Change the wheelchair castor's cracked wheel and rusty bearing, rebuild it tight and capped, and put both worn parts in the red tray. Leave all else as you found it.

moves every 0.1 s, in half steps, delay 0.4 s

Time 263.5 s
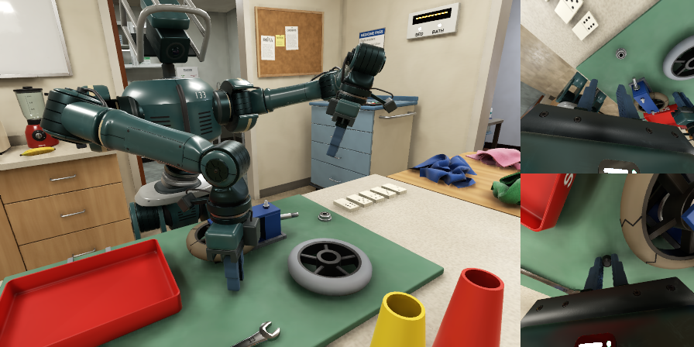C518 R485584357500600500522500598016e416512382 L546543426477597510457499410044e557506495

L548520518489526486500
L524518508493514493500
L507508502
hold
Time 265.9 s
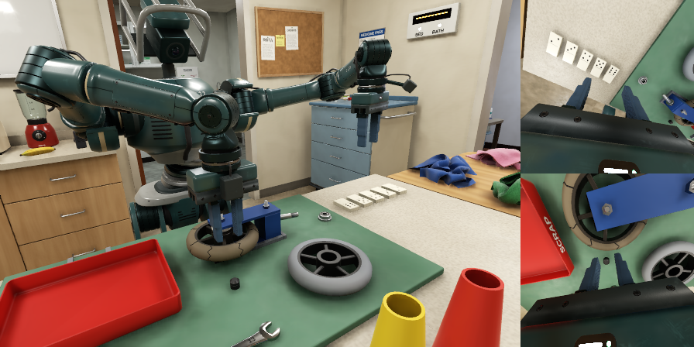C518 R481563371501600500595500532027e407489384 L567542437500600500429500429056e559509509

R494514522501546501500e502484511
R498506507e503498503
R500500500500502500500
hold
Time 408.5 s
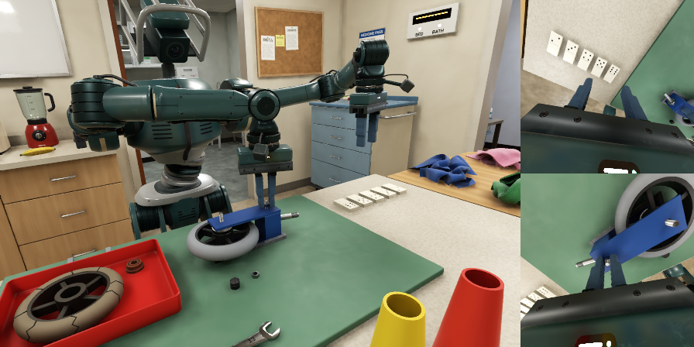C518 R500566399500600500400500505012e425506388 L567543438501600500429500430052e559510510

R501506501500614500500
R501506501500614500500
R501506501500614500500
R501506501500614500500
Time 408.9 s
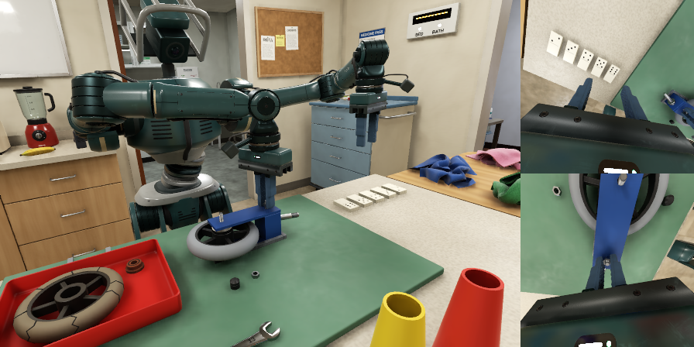C518 R499566399500600500436500577012e425503389 L567542438501600500429500430052e559510510

R501504501499614501500
R501504501499616501500
R501504501500614500500e504480510
R501504501500614500500
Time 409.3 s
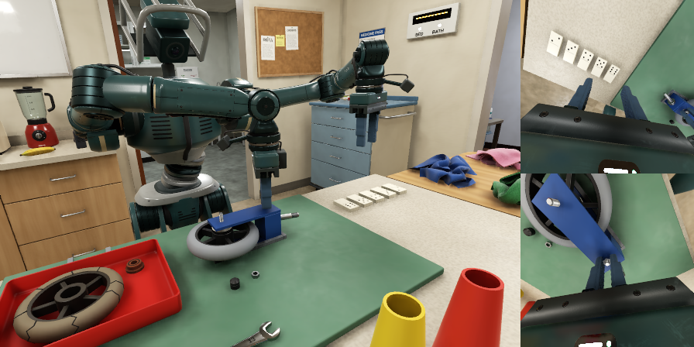C518 R499566399500600500513500599012e425501389 L567542438501600500429500430052e559510510

R501502501500614500500
R501502501500614500500
R501502501499614501500
R500502500499614501500
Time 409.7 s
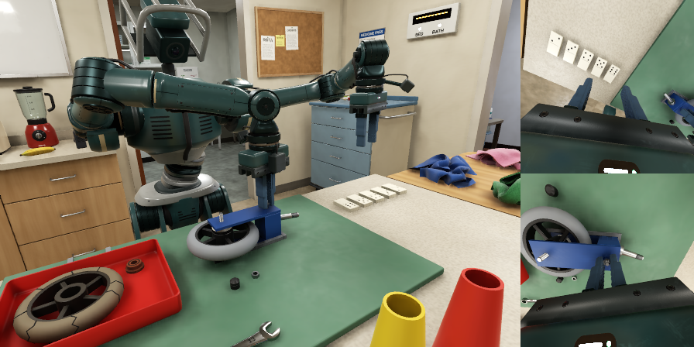C518 R500566399500600500582500558012e426497391 L567543438501600500429500430052e559510510

R500502500500612500500
R499500501500604500500
R499500501501568501500
hold
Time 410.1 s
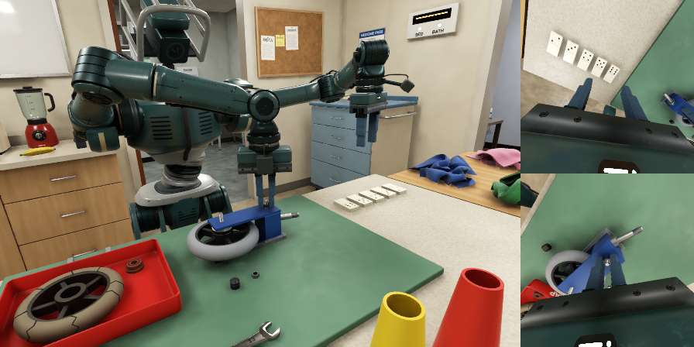C518 R500566399500600500598500478012e426493393 L567542438501600500429500430052e559510510

hold
hold
R499500501500500500510
R499500501500500500508
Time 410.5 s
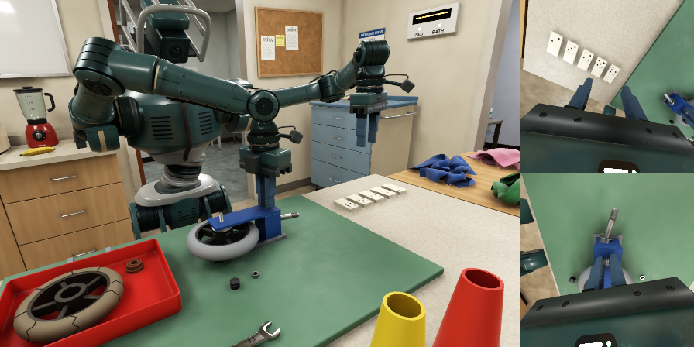C518 R500566399500600500568500427012e427491395 L567543438500600500429500430052e559510510

hold
R501500499
R501500499500474500500
R500500500500426500500
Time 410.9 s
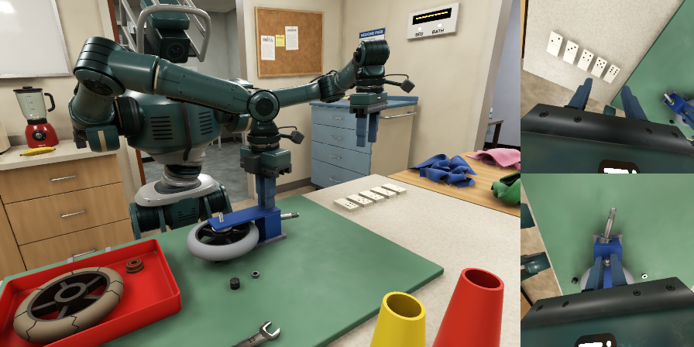C518 R499566399500600500568500426021e427491395 L567543438500600500429500430052e559510510

R500500500500394500500
R500500500500384500500
R501500499501382499500e496516490
R500500500501380499500
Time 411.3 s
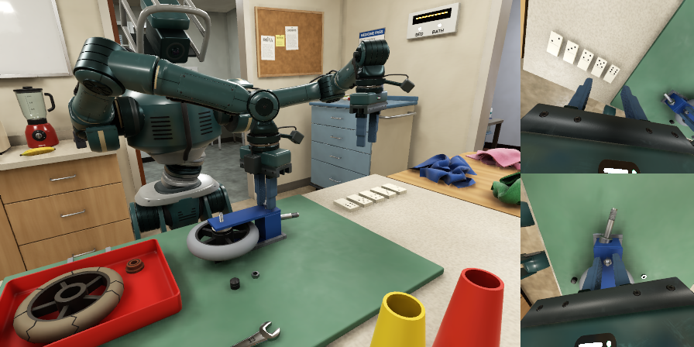C518 R500566399500600500577500437020e427492394 L567543438500600500429500430052e559510510

R500500500500380500500
R500500500500380500500
R501500499501380499500
R500502500501380499500
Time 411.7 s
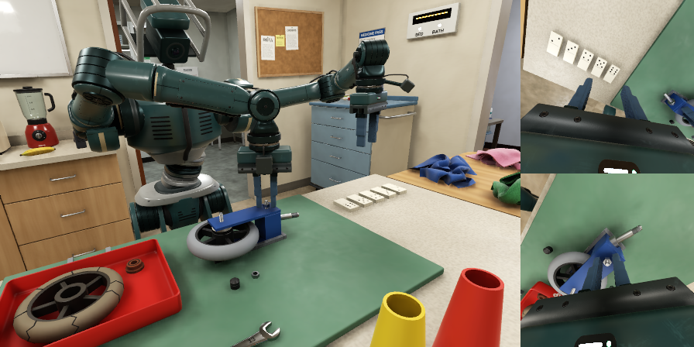C518 R500566399500600500599500516020e426496392 L567542438500600500429500430052e559510510

R500500500500382500500
R500500500500382500500
R500500500501382499500
R500500500501380499500
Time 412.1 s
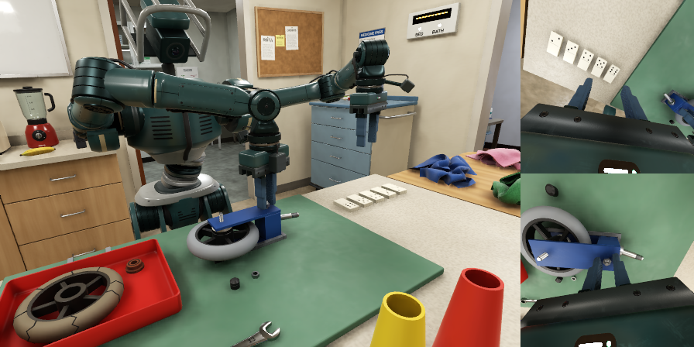C518 R500566399500600500550500586020e425500390 L567543438500600500429500430052e559510510

R500500500500380500500
R500500500500380500500e501508499
R500500500500380500500
R500500500501380499500
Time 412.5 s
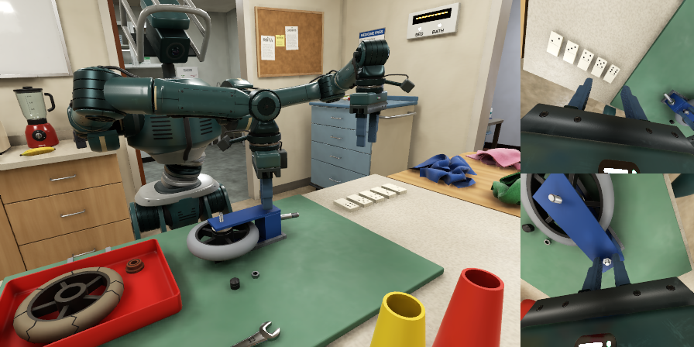C518 R500566399500600500457500590020e425504388 L567543438500600500429500430052e559510510

R500502500501382499500
R500500500500382500500
R500500500500382500500
R500500500500382500500
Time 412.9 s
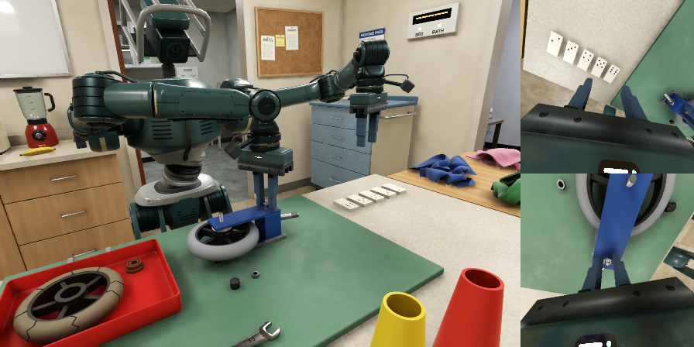C518 R500566399500600500406500534020e425506388 L567543438500600500429500430052e559510510

R500500500500380500500
R500500500500380500500
R500500500500404500487
R500500500500452500500
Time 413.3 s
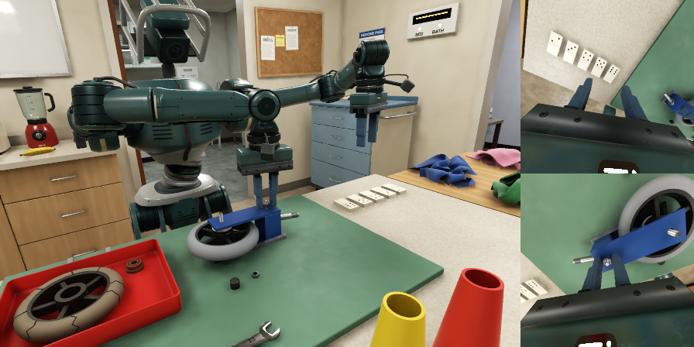C518 R500566399500600500413500451020e425509387 L567543438500600500429500430052e559510510

hold
hold
R500500500500500500500
hold
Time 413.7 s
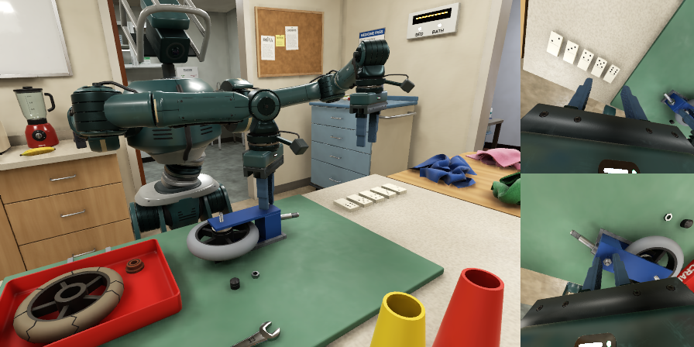C518 R500566399500600500469500405020e425510387 L567543438500600500429500430052e559510510

hold
hold
R500500500500526500500
R500500500500574500500e503486503
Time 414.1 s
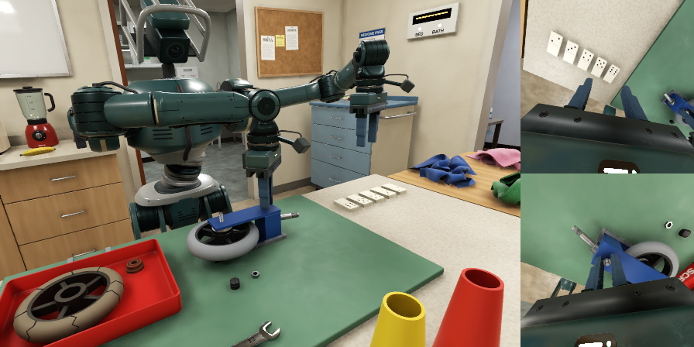C518 R500566399500600500471500404012e425510387 L567543438500600500429500430052e559510510

R500500500500608500500
R500500500500620500500
R500500500500622500500
R500500500500622500500
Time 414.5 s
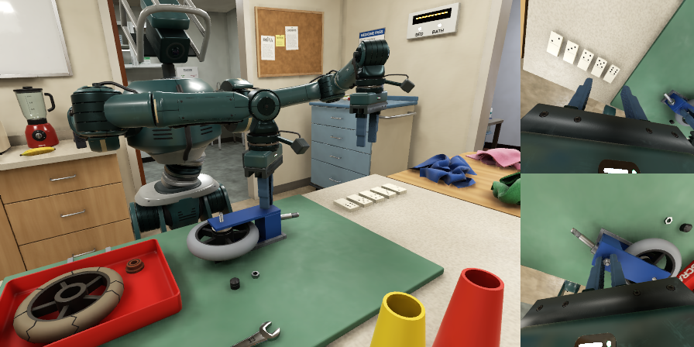C518 R500566399500600500448500414012e425509387 L567543438500600500429500430052e559510510

R500500500500624500500
R500502500499624501500
R501502501499624501500
R501502501500622500500
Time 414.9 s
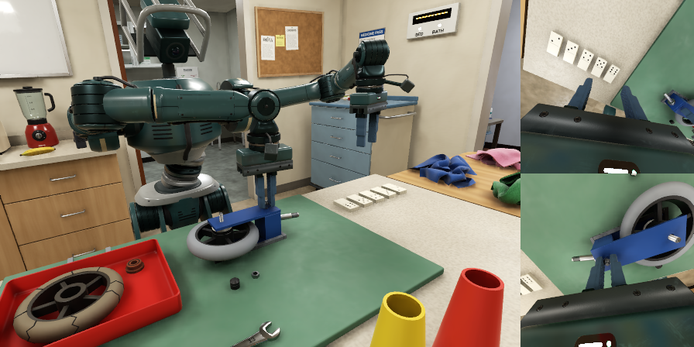C518 R500566399500600500401500485012e425507387 L567543438500600500429500430052e559510510

R501502501500620500500e503482506
R501502501500622500500
R501502501500622500500
R501502501500622500500
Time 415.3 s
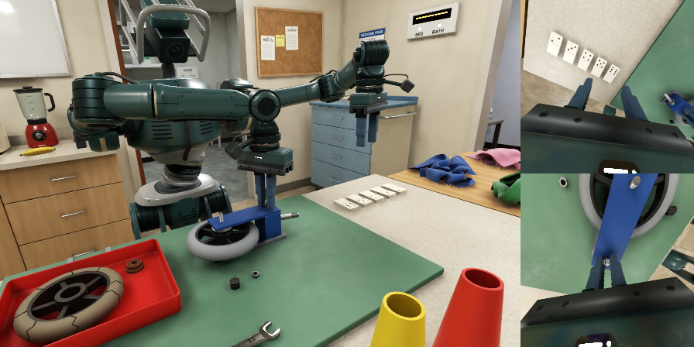C518 R499566399500600500427500568012e425505388 L567543438501600500429500430052e559510510

R501502501499622501500
R501502501499624501500
R501502501500622500500
R501502501500622500500e501476510
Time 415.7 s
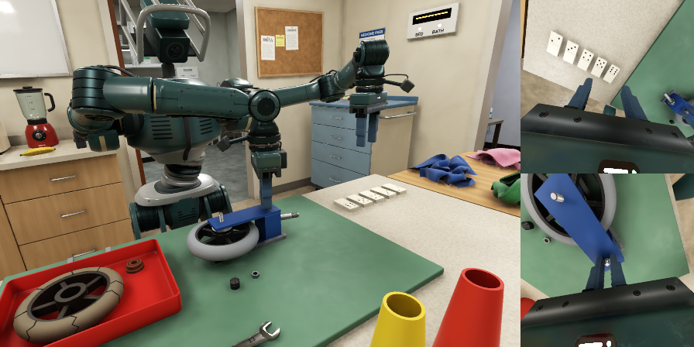C518 R500566399500600500506500600012e425502389 L567543438501600500429500430052e559510510

R501502501499620501500
R501502501499622501500
R500502500499624501500
R501502501500622500500
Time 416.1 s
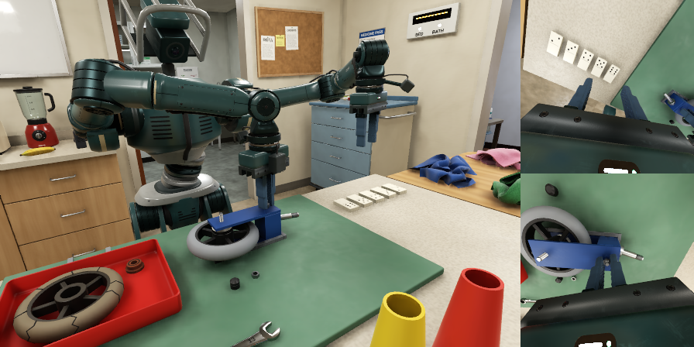C518 R500566399500600500582500558012e426498391 L567543438501600500429500430052e559510510

R501502501499622501500
R500502503499622501500
R500502503500598500500
R499502501500548500500
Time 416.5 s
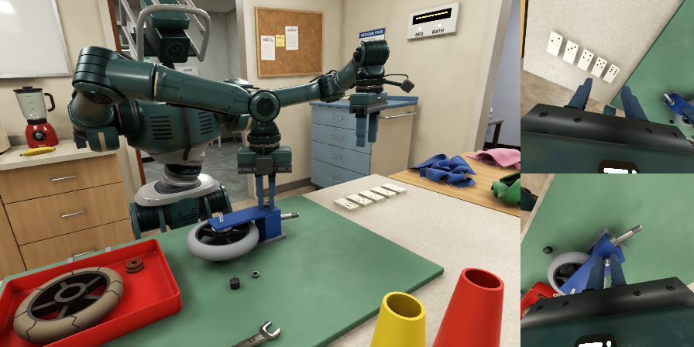C518 R500566399500600500596500472012e426494393 L567543438500600500429500430052e559510510

R499502501500512500500
hold
hold
R500502503501498501510
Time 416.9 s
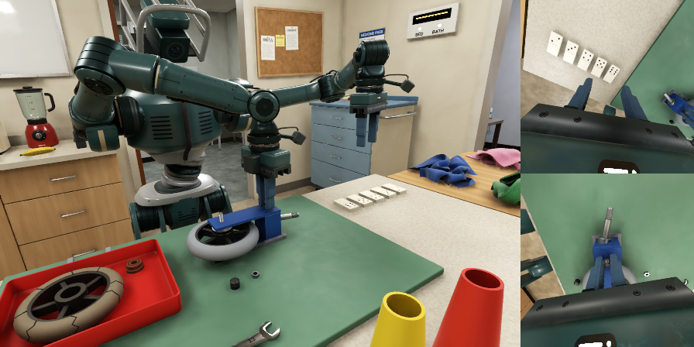C518 R500566399500600500559500419012e427490395 L567543438500600500429500430052e559510510

R500502503501498501508
hold
R500498497
R500498497500474500500
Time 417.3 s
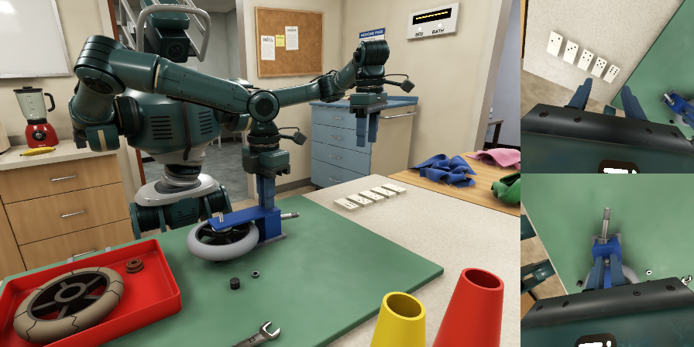C518 R500566399500600500559500419013e427490395 L567543438500600500429500430052e559510510

R500500500500428500500
R500500500501394499500
R500500500501382499500
R500500497501380499500
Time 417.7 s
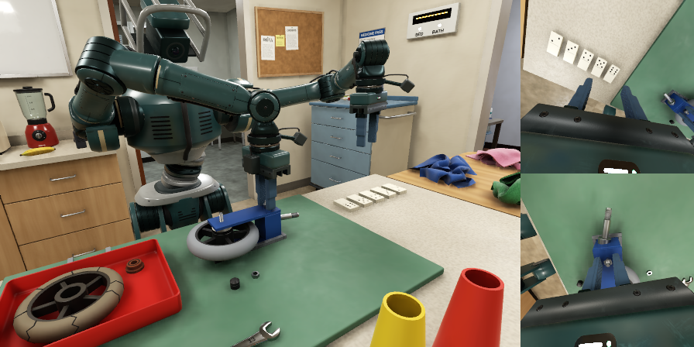C518 R500566399500600500564500423020e427491395 L567543438500600500429500430052e559510510

R500500500500380500500
R500500500500382500500
R500500500501382499500
R501500499501380499500
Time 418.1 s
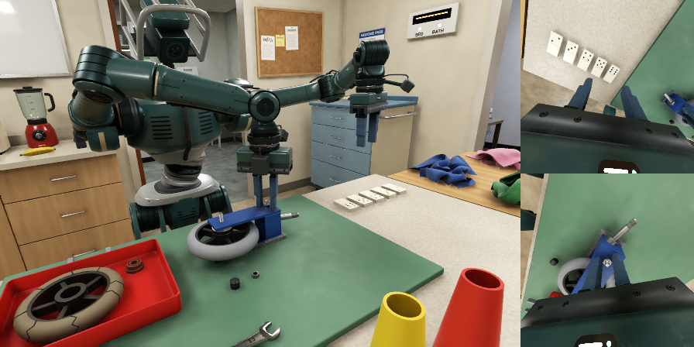C518 R500566399500600501600500494020e426495392 L567543438500600500429500430052e559510510

R499500499501382499500
R500500500501382499500e499510496
R500500500500380500500
R500500500499380499500
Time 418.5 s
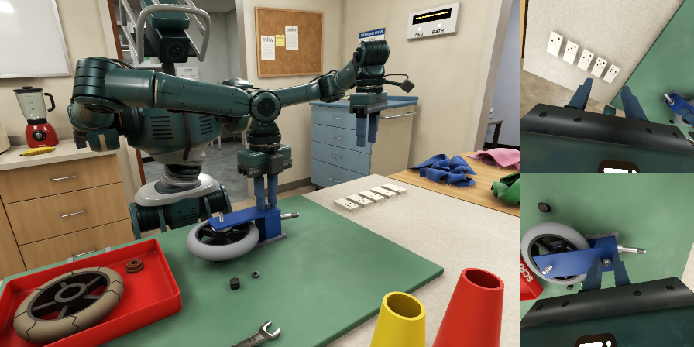C518 R500566399500600500568500573020e426500390 L567543438500600500429500430052e559510510

R500502500501382499500
R500500500501380499500
R500500500500380500500
R500500500500380500500
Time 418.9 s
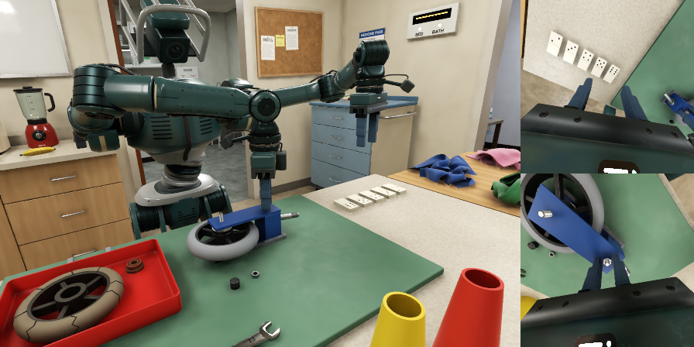C518 R500566399500600500488500599020e425502389 L567543438500600500429500430052e559510510

R500500500500380500500
R500500500500380500500
R500500500500382500500
R500500500501382501500
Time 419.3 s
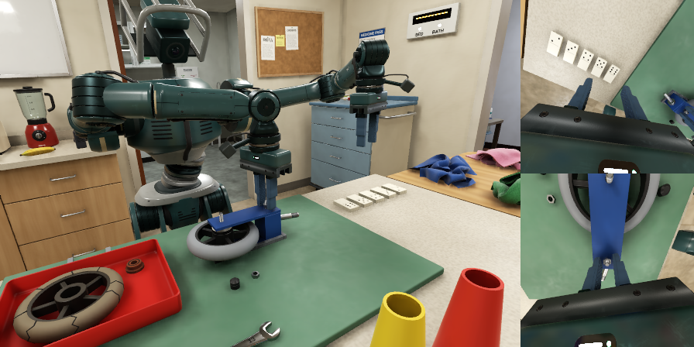C518 R500566399500600500416500555020e425506388 L567543438500600500429500430052e559510510

R500500500501380501500
R500500500501382499500
R500500500501380499500
R500500500500406500487
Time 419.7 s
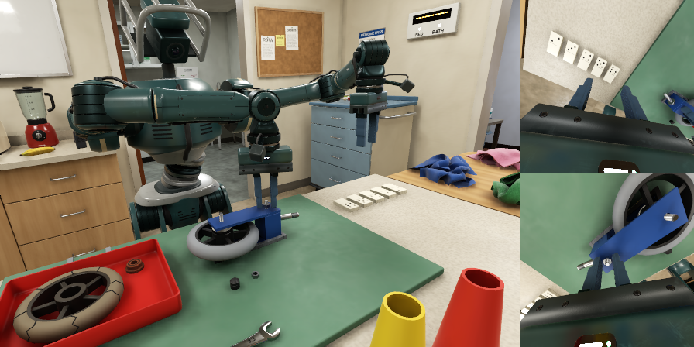C518 R500566399500600500408500461020e425508387 L567543438500600500429500430052e559510510

R500502500500452500500
hold
R500500500
R500500500500526500500e501492501
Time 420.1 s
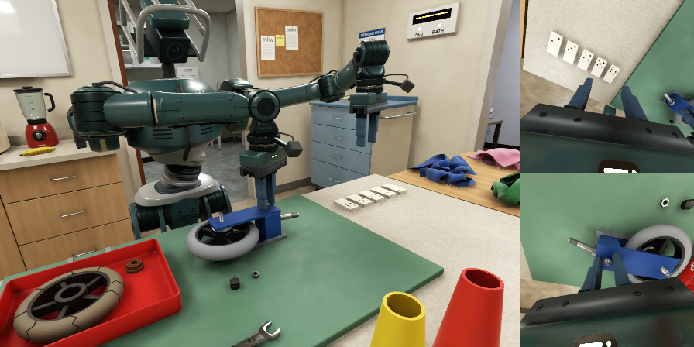C518 R500566399500600500455500411018e425511387 L567543438500600500429500430052e559510510

R500500500500572500500
R500500500499608501500
R500500500499618501500
R500500500500618500500
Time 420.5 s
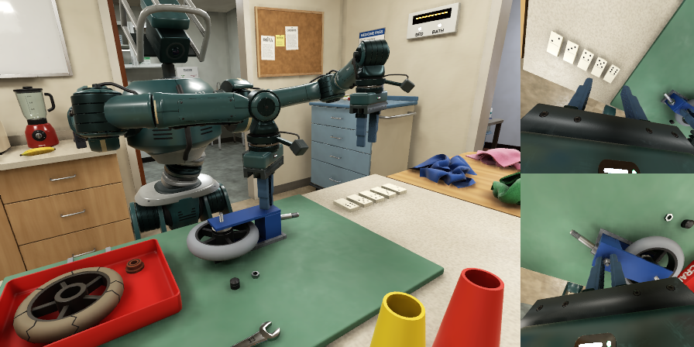C518 R500566399500600500454500411012e425510387 L567543438500600500429500430052e559510510

R500500500500618500500
R500500500500620500500e500484503
R500500500500622500500
R500500500499618501500
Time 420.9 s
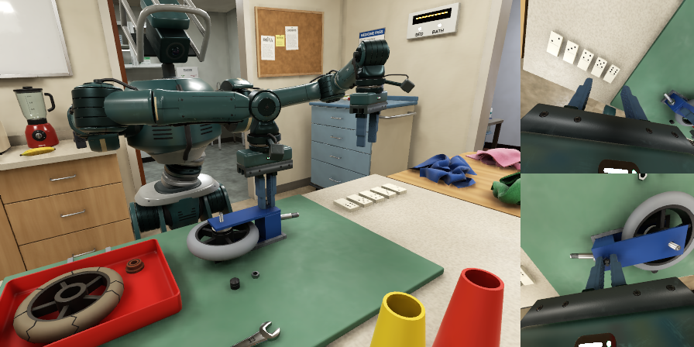C518 R500566399500600500404500473012e425508387 L567543438500600500429500430052e559510510

R500500500499618501500
R500500500499620501500
R500500500500620500500
R500500500500620500500e503482506
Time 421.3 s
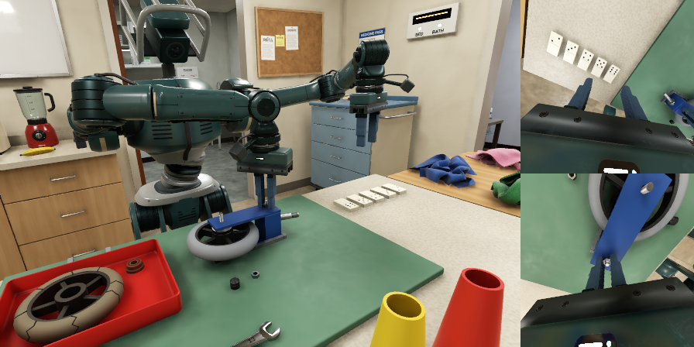C518 R500566399500600500418500557012e425506388 L567543438500600500429500430052e559510510

R500500500499618501500
R501502501499620501500
R501502501499620501500
R501502501499620501500
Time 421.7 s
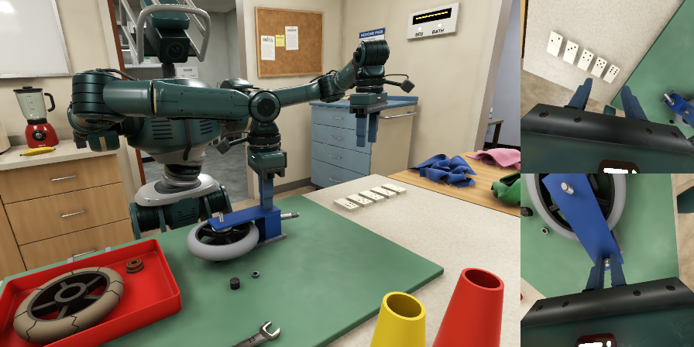C518 R500566399500600501490499600012e425503389 L567543438500600500429500430052e559510510

R500502500499618501500
R500502500500620500500
R500502500499618501500e502476511
R501502501499618501500
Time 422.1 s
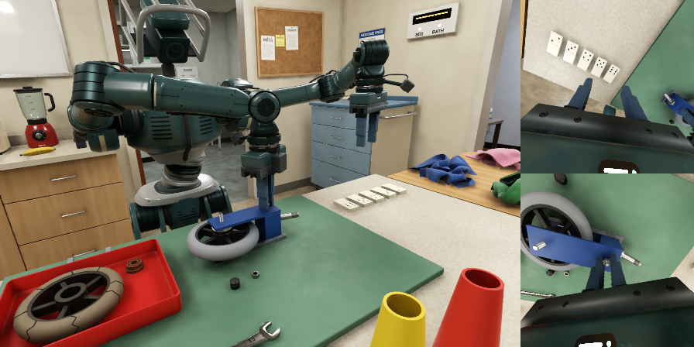C518 R500566399500600500570500571012e426500390 L567542438500600500429500430052e559510510

R501502501499618501500
R501502501500620500500
R500502503500620500500
R500502503499594501500
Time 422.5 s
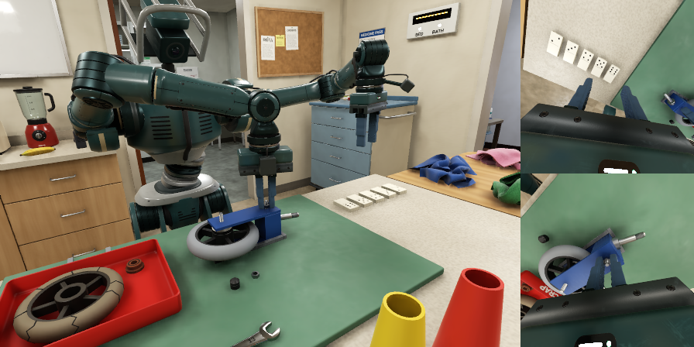C518 R500566399500600500600500492012e426495392 L567542438501600500429500430052e559510510

R500502503499548501500
hold
hold
hold
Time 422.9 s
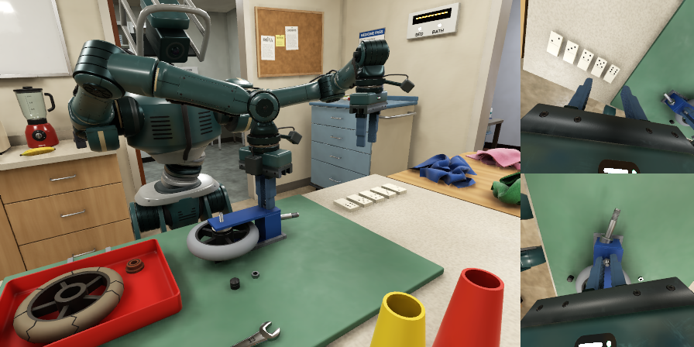C518 R500566399500600500563500423012e427491395 L567543437500600500429500430052e559510510

R500502503503498500510
R500502503503498500508
R500500500500498500500
hold
R499498499500474500500
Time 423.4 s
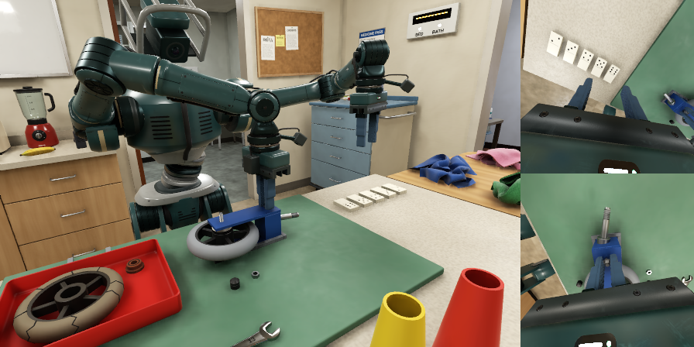C518 R500566399500600500558500419012e427491395 L567543438500600500429500430052e559510510

R500500500500428500500
R501500499501394499500
R501500499501382499500
R500500497501380499500
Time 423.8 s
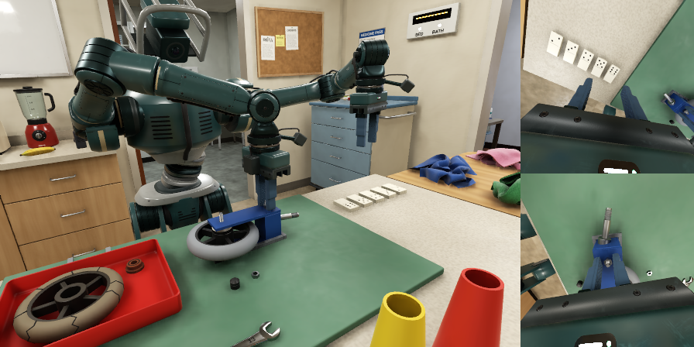C518 R500566399500600500560500420020e427491395 L567543438500600500429500430052e559510510

R500500500500380500500
R500500500500382500500
R500500500501380499500
R500500500501382499500
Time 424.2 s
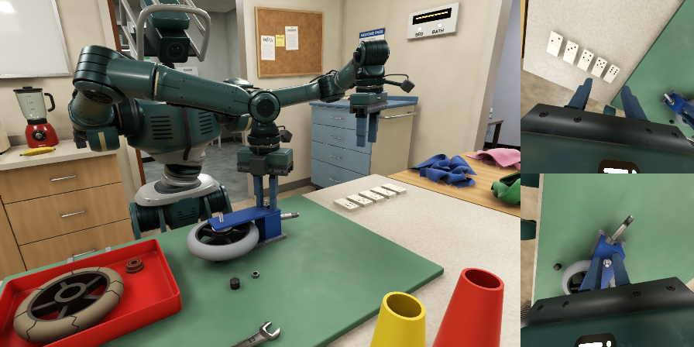C518 R500566399500600501599500484020e426496392 L567543438500600500429500430052e559510510

R500500500500380497500
R500500500500380500500e500510497
R500500500500380500500
R500500500500380500500
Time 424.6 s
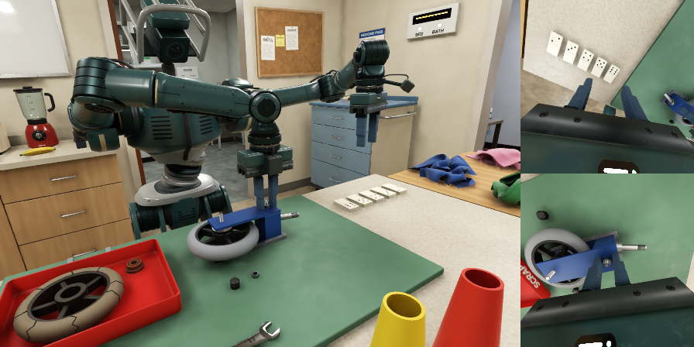C518 R500566399500600501576500565020e426500390 L567543438500600500429500430052e559510510

R500502500501380499500
R500500500501382499500
R500500500500380500500
R500500500500380500500
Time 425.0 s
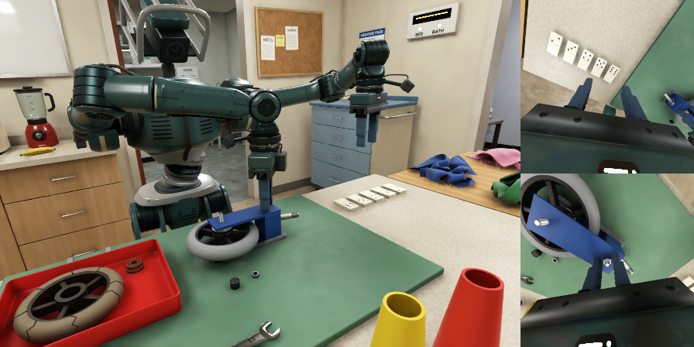C518 R500566399500600500488500599020e425503389 L567543438500600500429500430052e559510510

R500500500500380500500
R500500500501382499500
R500500500500382500500
R500500500500380500500
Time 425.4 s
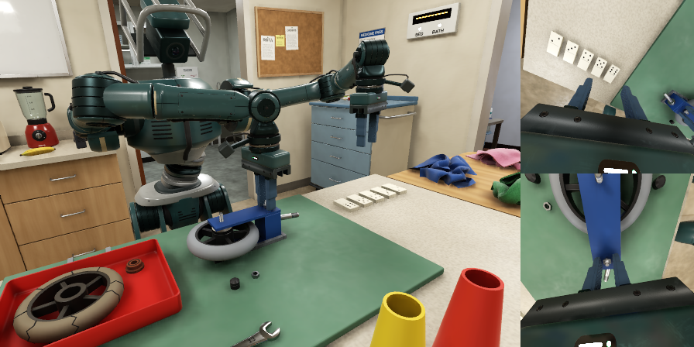C518 R500566399500600500423500563020e425506388 L567543438500600500429500430052e559510510

R500500500501380501500
R500500500500380500500
R500500500500380500500
R500500500500408500487
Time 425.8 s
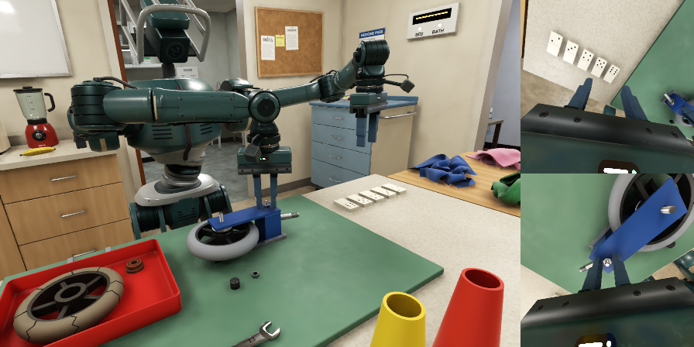C518 R500566399500600500402500482020e425509387 L567543438500600500429500430052e559510510

R500502500500454500500
hold
R500500500
R500500500500526500500e501492501
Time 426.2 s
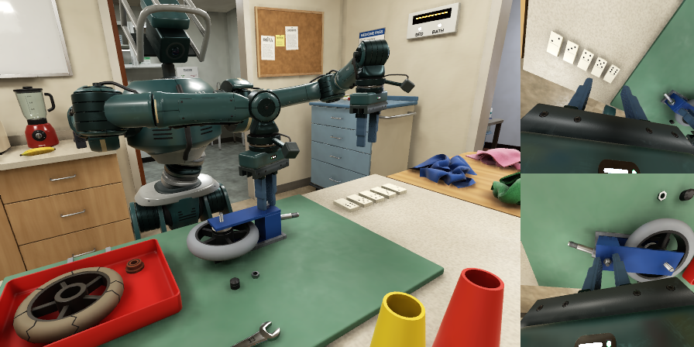C518 R499566399500600500450500414019e425511387 L567543438500600500429500430052e559510510

R500500500500572500500
R500500500500608500500
R500500500500618500500
R500500500500618500500
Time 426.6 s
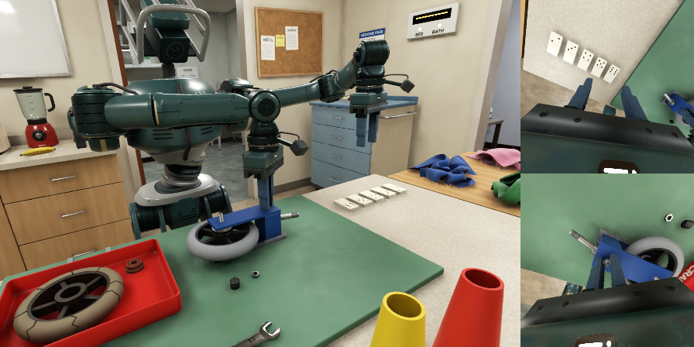C518 R500566399500600500458500409012e425510387 L567543438500600500429500430052e559510510

R500500500500618500500
R500502500500618500500e504484504
R500502500499620501500
R501502501499620501500
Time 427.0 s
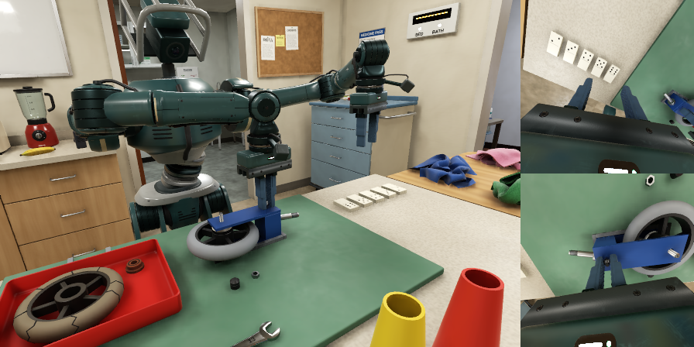C518 R500566399500600500407500463012e425509387 L567543438500600500429500430052e559510510

R501502501500620500500
R501502501500618500500
R501502501500618500500
R501502501500618500500
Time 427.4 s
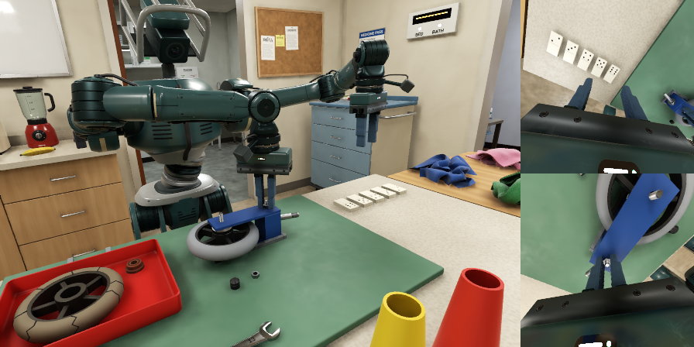C518 R500566399500600500412500547012e425506388 L567543438500600500429500430052e559510510

R501502501500618500500
R501502501499618501500e501482507
R501502501499618501500
R501502501499620501500
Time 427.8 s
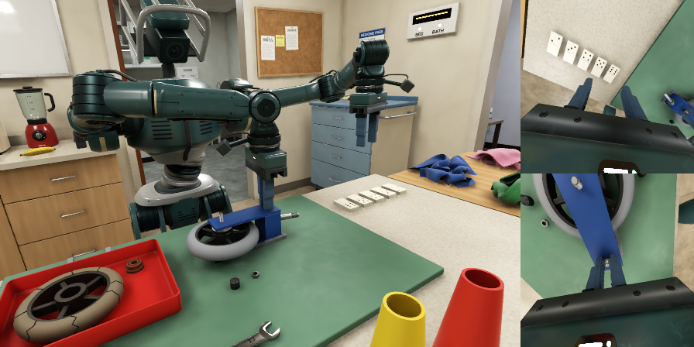C518 R499566399500600500479500598012e425504389 L567543438500600500429500430052e559510510

R501502501500618500500
R501502501500618500500
R500502500499620501500e502476511
R500502500499620501500
